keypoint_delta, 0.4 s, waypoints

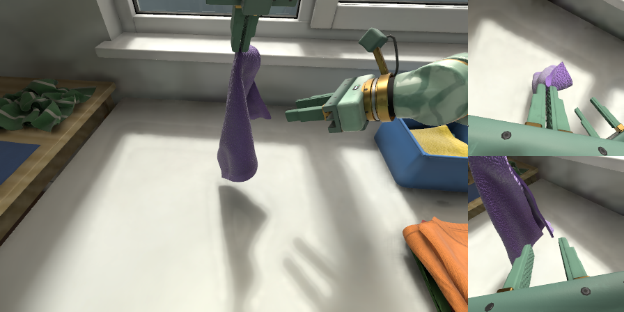R 123 252 367, -71 49 51, 59 2 81, 36. L 10 129 371, -12 91 39, 98 6 17, 4. Base. Head 6 46. Camera 461, 0 72 70, 100 0 0

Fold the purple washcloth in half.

R499502503499496501498496502 L501500500505500502496499500 B500500500 E501500
